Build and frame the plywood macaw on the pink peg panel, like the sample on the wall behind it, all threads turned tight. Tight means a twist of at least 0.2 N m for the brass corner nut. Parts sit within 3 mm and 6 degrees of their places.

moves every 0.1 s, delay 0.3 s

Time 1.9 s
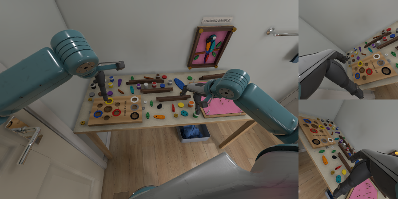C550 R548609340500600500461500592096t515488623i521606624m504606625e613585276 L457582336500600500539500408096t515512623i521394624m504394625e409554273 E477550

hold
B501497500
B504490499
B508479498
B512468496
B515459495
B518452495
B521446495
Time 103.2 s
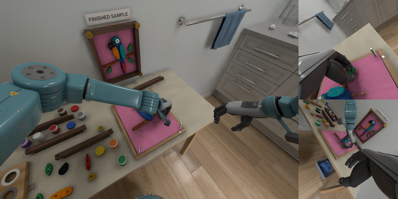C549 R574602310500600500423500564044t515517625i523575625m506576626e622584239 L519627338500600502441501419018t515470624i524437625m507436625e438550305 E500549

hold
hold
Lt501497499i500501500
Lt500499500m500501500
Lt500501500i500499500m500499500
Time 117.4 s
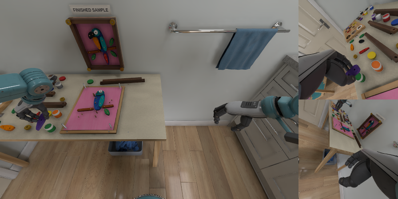C549 R574602311500600500423500564044t515517625i523575625m506576626e622584239 L386613326498600498598502519024t514474624i524435625m506434625e378542270 E500549

L551500518499506500500
L550501517499506500500
L550504517500505500500
L546511516500505500500e536507523
L541519514500505499500e535510519
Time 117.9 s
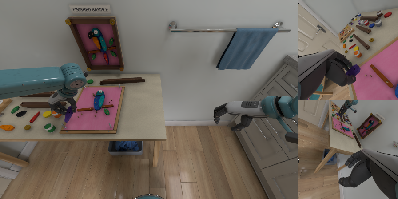C549 R574602310500600500423500564044t515517625i523575625m506576626e622584239 L412613335497600497600503509024t514474624i524435625m506434625e392543287 E500549

L526523509e525513512
L511523504e514513505
L502516501
L500508500
hold
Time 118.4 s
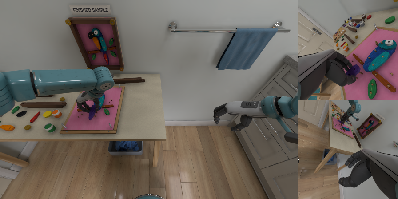C549 R574602310500600500423500564044t515517625i523575625m506576626e622584239 L432622342498600497600502502024t514474624i524435625m506434625e409548298 E500549

hold
hold
hold
L499500500500499501500
L499501499499499502500
L499504499
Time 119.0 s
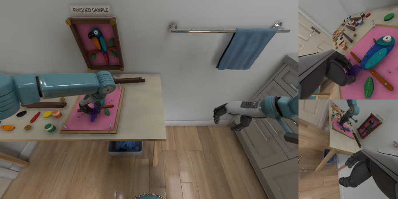C549 R574602311500600500423500564044t515517625i523575625m506576626e622584239 L432625342498600497600502502024t514474624i524435625m506434625e411550298 E500549

L499506500
L500508500
L500510500
L500511500
L500511500
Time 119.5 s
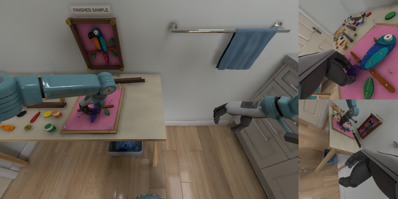C549 R574602311500600500423500564044t515517625i523575625m506576626e622584239 L432627342496600496600504503024t514474624i524435625m506434625e411551298 E500549

hold
hold
hold
Lt501498500i500501500
Lt499500500i500501500
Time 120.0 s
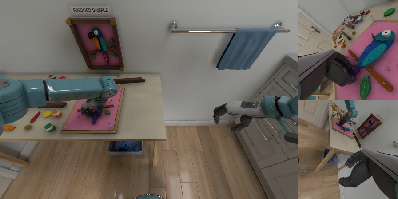C549 R574602311500600500423499564044t515517625i523575625m506576626e622584239 L432631342496600496600504503024t514474624i524435625m506434625e413554298 E500549

Lt500501500i500499500m500499500
Lt500502500i500498500m500498500
Lt500503500i500497500m500497500
hold
Lt500503500
Lt500503500
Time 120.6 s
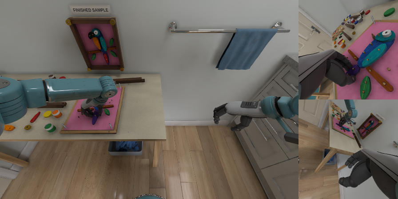C549 R574602311500600500423500564044t515517625i523575625m506576626e622584239 L432631342497600496600504503026t514474624i524433626m506433625e413554298 E500549

L500498500t500504501
L500491500
L499479500501500500500t500501500i500499500m500499500
L497466500t501498500
L486463500i500499500m500499500e482476495
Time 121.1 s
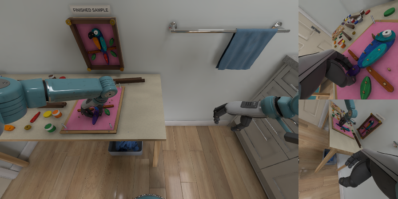C549 R574602311500600500423500564044t515517625i523575625m506576626e622584239 L432631342496600496600504503031t514477624i524431626m506431625e413554298 E500549

L468469499500502499500
L454480499500503499500i500499500
L447490499500503499500
L446497499501503500500
L446499500501503500500e471494476
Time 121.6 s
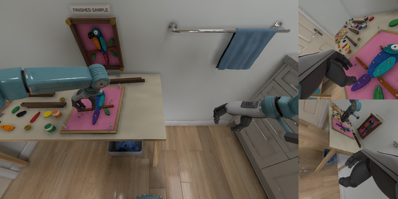C549 R574602311500600500423499564044t515517625i523575625m506576626e622584238 L425616342497600498600503502032t515477624i524430626m506430625e404545295 E500549

L445500500501503500500e474494476
L445500499500503499500e476495475
L445500499500504499500e479497476
L445500499501504500500
L445500499501503500500
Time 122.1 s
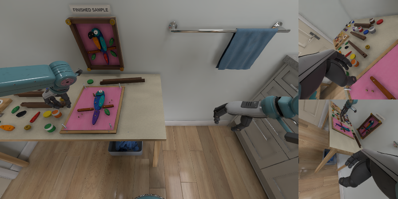C549 R574602310500600500423499564044t515517625i523575625m506576626e622584238 L397613341498600499600502496032t515477624i524429626m506430625e387541283 E500549

L446501499501503500500
L447504500501503500500
L449511499501503500500
L459518499e499504498
L475523500500502500500e502507502
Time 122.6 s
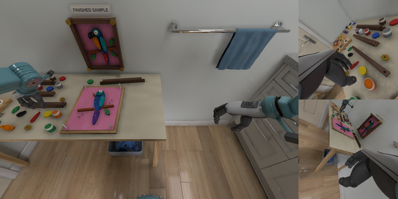C549 R574602311500600500423499564044t515517625i523575625m506576626e622584238 L368613341499600499600501490032t515477624i524429626m506430625e378541271 E500549

L489518501e503507504
L497510500
hold
hold
hold
